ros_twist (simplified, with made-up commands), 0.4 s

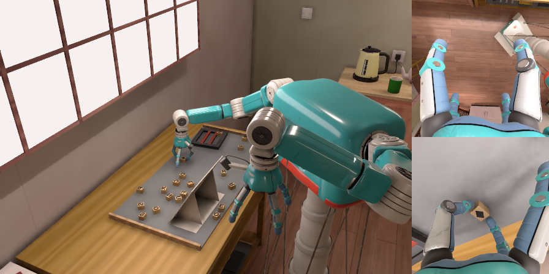R 343 -605 32, 0 1 -100, 80 -60 -1, 33, tips 0 -23 123, 96 0 108, 0 23 123, -96 0 108. L 464 318 462, 0 0 -100, 0 -100 0, 126, tips 0 73 123, 73 0 123, 0 -73 123, -73 0 123. Base. Camera 835 902 1043, -33 -81 -49, -92 39 -2

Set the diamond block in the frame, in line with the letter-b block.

right_twist: {linear: {x: 0.000, y: 0.000, z: -0.002}, angular: {x: 0.00, y: 0.00, z: 0.00}}
right_gripper: {position: 0.021}
right_thumb: {thumb_x: 0.000, thumb_y: 0.014, thumb_z: -0.001}
right_index: {index_x: 0.000, index_y: 0.000, index_z: 0.000}
right_middle: {middle_x: 0.000, middle_y: -0.017, middle_z: 0.000}
right_ring: {ring_x: 0.000, ring_y: 0.000, ring_z: 0.000}
left_twist: {linear: {x: 0.000, y: 0.000, z: 0.000}, angular: {x: 0.00, y: 0.00, z: 0.00}}
left_gripper: {position: 0.126}
left_thumb: {thumb_x: 0.000, thumb_y: 0.000, thumb_z: 0.000}
left_index: {index_x: 0.000, index_y: 0.000, index_z: 0.000}
left_middle: {middle_x: 0.000, middle_y: 0.000, middle_z: 0.000}
left_ring: {ring_x: 0.000, ring_y: 0.000, ring_z: 0.000}
cmd_vel: {linear: {x: 0.000, y: 0.000}, angular: {z: 0.000}}
